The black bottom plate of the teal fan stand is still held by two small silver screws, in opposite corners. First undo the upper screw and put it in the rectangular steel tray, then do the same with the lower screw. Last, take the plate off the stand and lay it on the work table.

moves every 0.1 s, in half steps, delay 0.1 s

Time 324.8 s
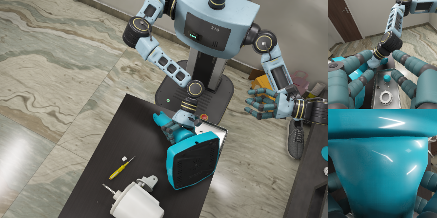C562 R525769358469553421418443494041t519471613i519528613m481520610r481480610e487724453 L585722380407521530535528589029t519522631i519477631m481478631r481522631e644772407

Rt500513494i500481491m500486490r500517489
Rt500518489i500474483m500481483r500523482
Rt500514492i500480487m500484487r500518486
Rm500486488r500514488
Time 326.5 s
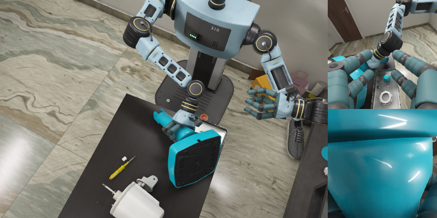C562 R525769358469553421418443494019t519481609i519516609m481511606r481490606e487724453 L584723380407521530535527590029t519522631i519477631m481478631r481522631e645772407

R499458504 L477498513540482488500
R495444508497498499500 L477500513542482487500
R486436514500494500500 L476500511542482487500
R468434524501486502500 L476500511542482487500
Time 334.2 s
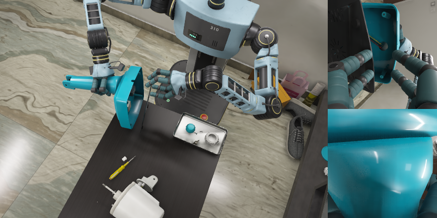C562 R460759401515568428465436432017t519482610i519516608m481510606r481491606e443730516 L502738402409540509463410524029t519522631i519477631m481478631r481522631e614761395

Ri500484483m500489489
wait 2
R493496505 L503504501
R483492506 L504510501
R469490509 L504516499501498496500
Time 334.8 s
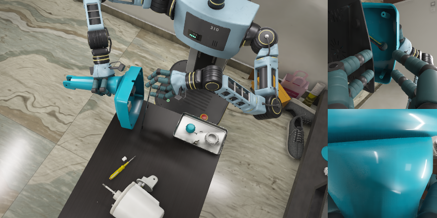C562 R460759401515568428465436432017t519482610i519515608m481510606r481491606e443730516 L502738402409540509463410524029t519522631i519477631m481478631r481522631e615761395

R458486513499502498500e500500513 L504518499500498487500
R443484518499506496500e500500519 L502516499498496477500
R428480526498510494500 L500512500495494468500
R417478534497518492500 L498508501494492460500
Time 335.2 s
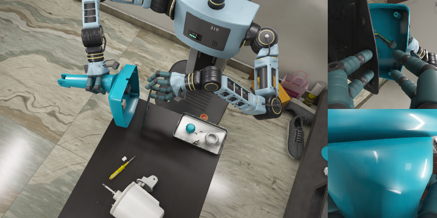C562 R452758403514568428464436433017t519482610i519515608m481510606r481491606e443730519 L503741402412547508456413524029t519522631i519477631m481478631r481522631e613758395

R410476539497522491500 L496504501495490455500
R409476541495528487500 L494502502495490451500
R411478543495530487500 L494500502494490449500
R422480539495528487500 L494502502494490449500
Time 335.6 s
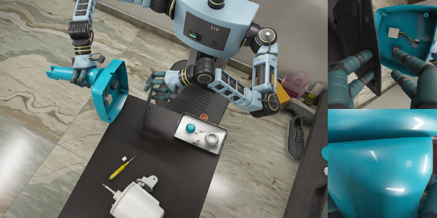C562 R439755408510566425455436438017t519482610i519515608m481510606r481491606e443732524 L502743402423564504438425524029t519522631i519477631m481478631r481522631e607750394

R434482534496524489500 L494500502494490449500
R446484528497520491500 L494500500492488450500
R459488521497516492500 L494502500492488450500
R473490514 L492502501493490451500
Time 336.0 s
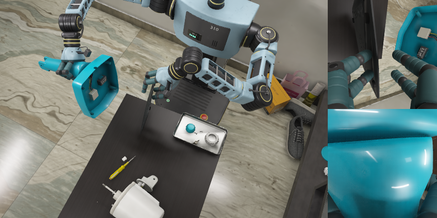C562 R427752413503564423443438446017t519482610i519515608m481510606r481491606e443734529 L501744402444583498419446522029t519522631i519477631m481478631r481523631e596739395

L494504502495490455500
L496504501494492460500
L499502503494492466500e453450536
hold
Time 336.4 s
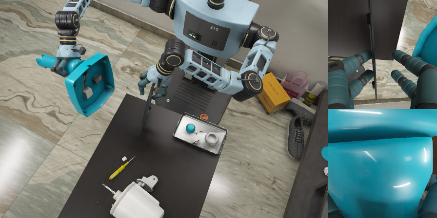C562 R424752415501563422439439449017t519482610i519515608m481510606r481491606e444734529 L500745401468594493407469518029t519522631i519477631m481478631r481523631e585729401

L501498502498496488500
L503498501
hold
hold
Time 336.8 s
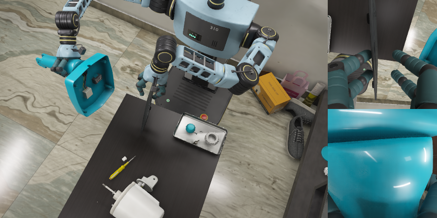C562 R424752415501563422439439450017t519482610i519515608m481510606r481491606e444734529 L499745402478597491404479516029t519522631i519477631m481478631r481523631e581725404

hold
L506500500t500495500i500505500m500505500r500494500
L510500498e508492497
L513500500499500498500t500495500i500505500m500505500r500494500e510486498
L513500500t500495500i500505500m500505500r500494500e508486499
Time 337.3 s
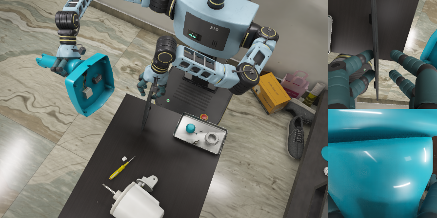C562 R424752415501563422439439449017t519482610i519515608m481510606r481491606e444734529 L500745401478597491403480516021t519518631i519481631m481481631r481518631e582724404

R503496503 L513500500t500495500i500505500m500505500r500494500
L513500500501500497500t500495500i500505500m500505500r500494500
L511500500501500496500t500495500i500506500m500506500r500494500
L511500500t500495500i500506500m500506500r500494500
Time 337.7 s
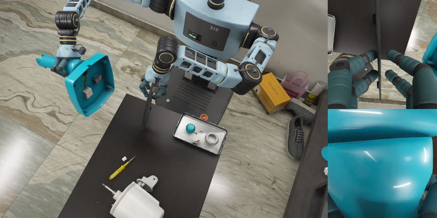C562 R424752415501563422439439449017t519482610i519515608m481510606r481491606e444734529 L501746401479597491403481516011t519512631i519486631m481487631r481512631e583723403

Lt500495500i500506500m500506500r500494500
Lt500495500i500506500m500506500r500495500
Ri500483482r500513485 Lt500495500i500506500m500501500r500499500
Lt500495497i500509495m500509495r500490495
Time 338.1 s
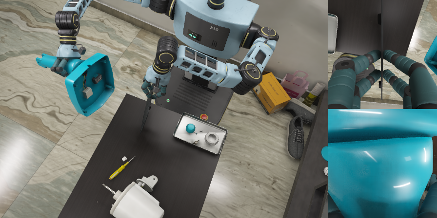C562 R424752415501563422439439449017t519482610i519515608m481510606r481491606e444734530 L502746401481598491403482516000t519507632i519491632m481491632r481507632e583723403

Lt500488493i500520489m500521488r500479488
Lt500481488i500529480m500530480r500470479
Li500529480m500530480r500470479
Li500528481r500471480
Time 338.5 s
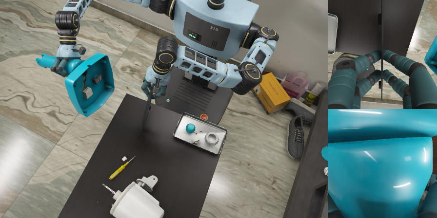C562 R424752415501563422439439449017t519482610i519515608m481510606r481491606e444734530 L502746401481598491403482516000t519506630i519493631m481493631r481505631e583723403

Lm500529481
hold
L504492501
L504484501e498486505
L499478498501504504500e502478506
L491478493506508511500e505484502
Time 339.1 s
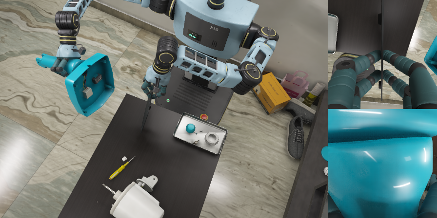C562 R424752415501563422439439449017t519482610i519515608m481510606r481491606e444734530 L502745401481598491403482516000t519506630i519493631m481493631r481505631e583722403

L487484488511512517500e509498495
L483490483512514521500
L482496481513516523500
L481500483513516523500
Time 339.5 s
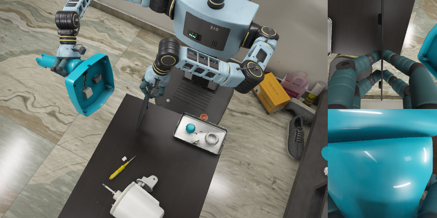C562 R424752415501563422439439450017t519482610i519515608m481510606r481491606e444734530 L500743399474596496405475520000t519506630i519493631m481493631r481505631e585721403

L479504484513516523500
L479506482514516522500
L481510481514516522500
L481512481514516522500
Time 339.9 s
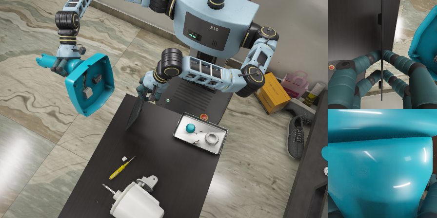C562 R424752415501563422439439449017t519482610i519515608m481510606r481491606e444734530 L496743397463593506411462526000t519506630i519493631m481493631r481505631e586724401

L481512483513516523500
L481512483512514521500
L486510486509512518500
hold
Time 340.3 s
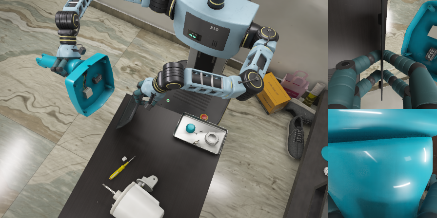C562 R424752415501563422439439449017t519482610i519515608m481510606r481491606e444734530 L492745394453587517419450531000t519506630i519493631m481493631r481505631e586729400

hold
L501498502
hold
hold
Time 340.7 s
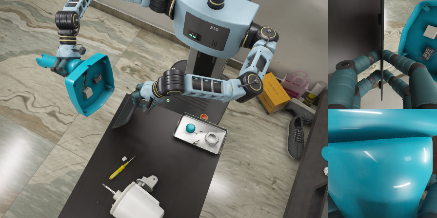C562 R424752415501563422439439449017t519482610i519515608m481510606r481491606e444734530 L491746393450584520422446532000t519506630i519493631m481493631r481505631e586731400

hold
L512512498502500506500
L519526495504500511500
L527538492509500518500
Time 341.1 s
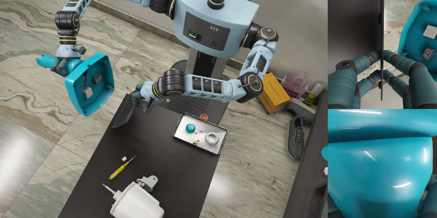C562 R424752415501563422439439450017t519482610i519515608m481510606r481491606e444734530 L491747393449583521423445532000t519506630i519493631m481493631r481505631e587732399

L530544489510500522500
L535546490511500524500
L535546490511500526500
L536544489510500528500
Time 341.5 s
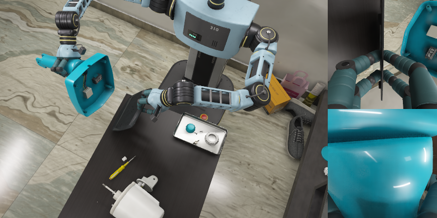C562 R424752415501563422439439449017t519482610i519515608m481510606r481491606e444734530 L495754391440576524430435529000t519506630i519493631m481493631r481505631e596740395

L538544486511500530500
L538544486513500531500
L538544486513502531500
L533542490513502531500
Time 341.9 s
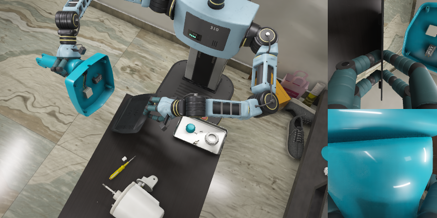C562 R424752415501563422439439449017t519482610i519515608m481510606r481491606e444734530 L500761389428563529441423524000t519506630i519493631m481493631r481505631e607752394

L529538492510500528500
L521528494507500521500
hold
hold
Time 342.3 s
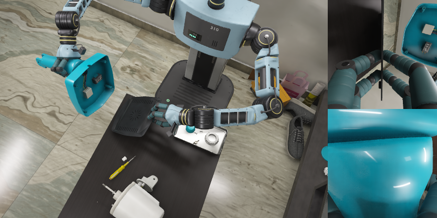C562 R424752415501563422439439449017t519482610i519515608m481510606r481491606e444734530 L504766387420551532453414520000t519505630i519493631m481493631r481505631e616761396

hold
hold
hold
L503500501499500498500t500491496i500516492m500516492r500484492
L504502501498500494500t500501500i500501500m500501500r500501500
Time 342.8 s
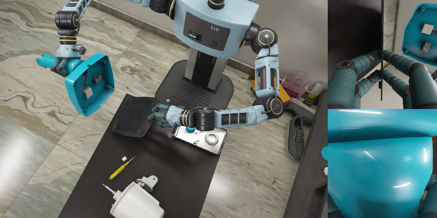C562 R424752415501563422439439449017t519482610i519515608m481510606r481491606e444734530 L504767387420550532454413519000t519506630i519493631m481493631r481505631e617763396

Rt500507497i500483481m500489490 L506506500497500491500t500502500i500498500m500498500r500502500
L508508499496500489500t500504500i500496500m500496500r500504500
L508510499495500485500t500510500i500490499m500490499r500511499
L506510500494500483500t500522500i500476499m500476499r500523499
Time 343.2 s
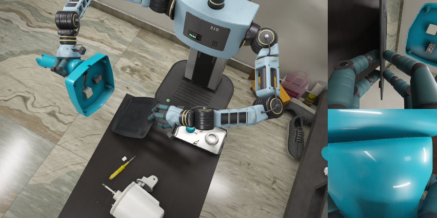C562 R424752415501563422439439449017t519482610i519515608m481510607r481491606e444734530 L505768387423555531449416521008t519511631i519487631m481488631r481511631e616761396

L506512500491500480500t500525501i500468498m500474500r500526500
L504514501490500478500i500470496m500481500
L504514501489500476500t500509500i500485498m500489500
L503516501489500476500i500500501m500494500
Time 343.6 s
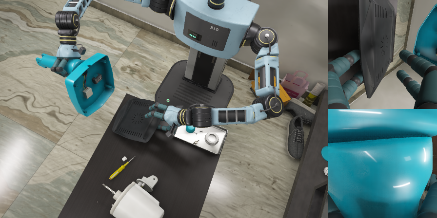C562 R424752415501563422439439450017t519482610i519515608m481510607r481491606e444734530 L505771387429564529441423524061t519534632i519458629m481464631r481534631e615759395

L503516501491500476500i500507502
L503518501490500478500i500507502m500498499
L501518502490500478500m500500499
L501518502490500478500i500503500m500503500
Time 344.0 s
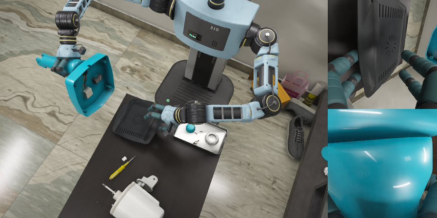C562 R424752415501563422439439450017t519482610i519515608m481510607r481491606e444734530 L505774387437574526432432528059t519536631i519461631m481460631r481536631e611755394

L499516503491500480500i500503500m500504500
L499516503493500481500i500503500
L499516503492500484500i500503500
L497514503492500484500
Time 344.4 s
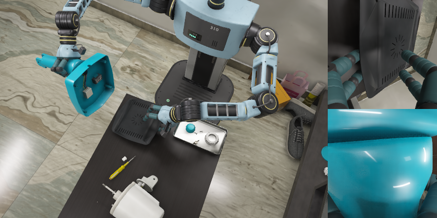C562 R424752415501563422439439450017t519482610i519515608m481510607r481491606e444734530 L505777387446581522425442531057t519536631i519463631m481463631r481536631e607752394

L497514503493500486500
L497514503495498487500
L497510503496500489500
L499508503497500491500
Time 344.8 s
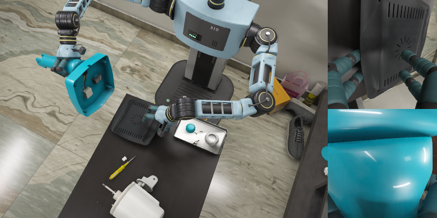C562 R424752415501563422439439450017t519482610i519515608m481510607r481491606e444734530 L504780387453586519420449533056t519536631i519464631m481463631r481536631e603751394

L503508501495500491500
L508508499495500491500
L514506497495500491500
L516502496496500489500
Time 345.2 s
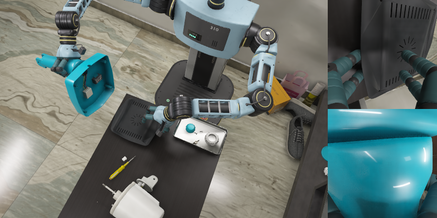C562 R424752415501563422439439449017t519482610i519515608m481510607r481491606e444734530 L505782387457589517418454534056t519536631i519464631m481463631r481536631e601750394

L518502496496500489500
L518500496496500489500
L518502496496500489500i500499500
L518502496496500489500
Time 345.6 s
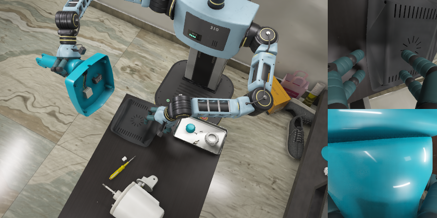C562 R424752415501563422439439450017t519482610i519515608m481510607r481491606e444734530 L507782386463591515415460535055t519536631i519465631m481463631r481536631e601748394

L517502494494500489500
L515500495
hold
L508498499499500498500
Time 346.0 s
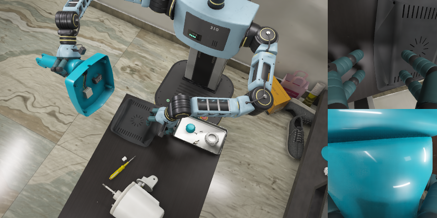C562 R424752415501563422439439449017t519482610i519515608m481510607r481491606e444734530 L509783385468594513413465536056t519536631i519464631m481463631r481536631e601747394

hold
hold
hold
L501482502
L503464501498500501500
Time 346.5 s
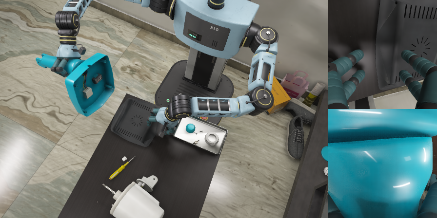C562 R424752415501563422439439449017t519482610i519515608m481510607r481491606e444734530 L510783385468594513413466536056t519536631i519464631m481463631r481536631e601747394

L513442500492500501500
Rt500507496 L526432497483498500500
L545440490472498499500
L560458485462498501500
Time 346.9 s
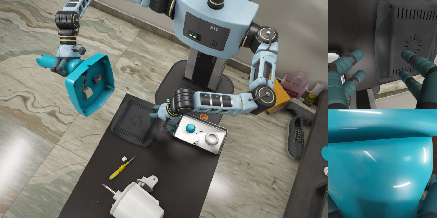C562 R424752415501563422439439449017t519482610i519515608m481510607r481491606e444734530 L512774384468594508413467537056t519536631i519464631m481463631r481536631e602743394

L571476479456498501500
L577486477452498502500
L580492475451496501500
L583498477453496500500
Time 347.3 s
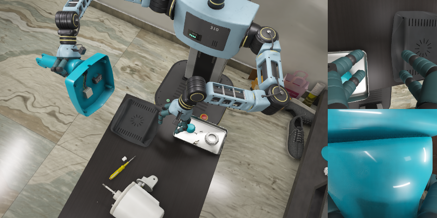C562 R424752415501563422439439449017t519482610i519515608m481510607r481491606e444734530 L522770380467593484413476543056t519536631i519464631m481463631r481536631e612740392

L580506475462498501500
L573516474472498499500
L560522476
L546524481
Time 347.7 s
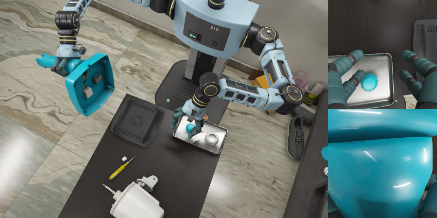C562 R424752415501563422439439449017t519482610i519515608m481510607r481491606e444734530 L534771376467588465412485545056t519536631i519464631m481463631r481536631e626740393

L529516487
hold
hold
hold
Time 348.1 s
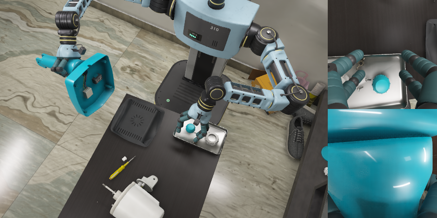C562 R424752415501563422439439449017t519482610i519515608m481510607r481491606e444734530 L539774373468587464412486545056t519536631i519464631m481463631r481536631e632741394

L503500501
hold
L501502502
L501514502
L501526502
L501532502
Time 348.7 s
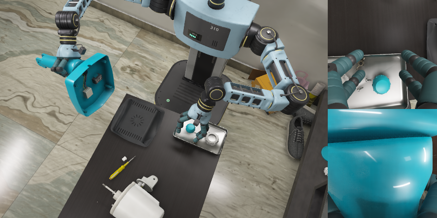C562 R424752415501563422439439449017t519482610i519515608m481510607r481491606e444734530 L539775374468588464412486545056t519536631i519464631m481463631r481536631e632742394

L503530501
L504524501
L508516499
L511510496
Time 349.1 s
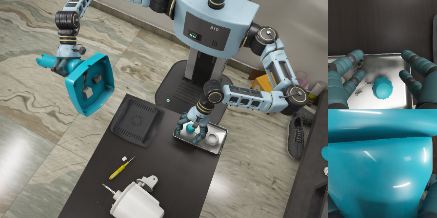C562 R424752415501563422439439449017t519482610i519515608m481510607r481491606e444734530 L539780373468588464412486545056t519536631i519464631m481463631r481536631e632744395

L513504495
L514500493
L514498493
L512498491
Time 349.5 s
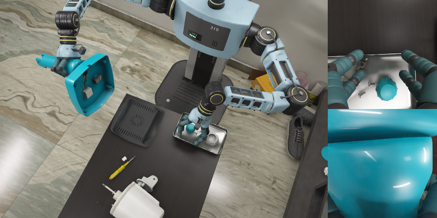C562 R424752415501563422439439449017t519482610i519515608m481510607r481491606e444734530 L540781372468587464412486545056t519536631i519464631m481463631r481536631e634744395

L510498492
L508498493
L506498494
hold
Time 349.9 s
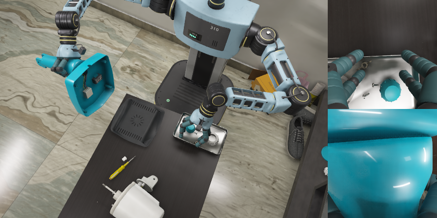C562 R424752415501563422439439449017t519482610i519515608m481510607r481491606e444734530 L541781371468588464412486545056t519536631i519464631m481463631r481536631e635744395

hold
hold
hold
hold
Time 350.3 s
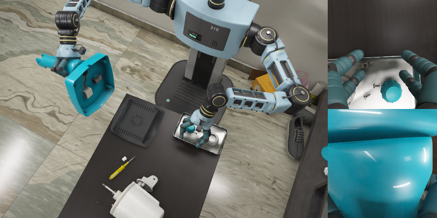C562 R424752415501563422439439449017t519482610i519515608m481510607r481491606e444734530 L542781371468588464412486545056t519536631i519464631m481463631r481536631e635744395

L506500498
L509500495
L507500491
L507498491
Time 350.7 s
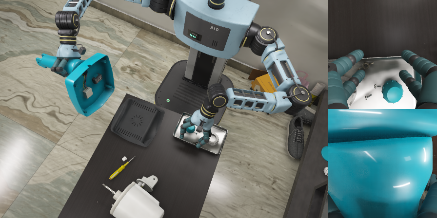C562 R424752415501563422439439449017t519482610i519515608m481510607r481491606e444734530 L542781370468588464412486545056t519536631i519464631m481463631r481536631e635744395

hold
Rt500508495r500513486 L503494497
L501486502
L500474506
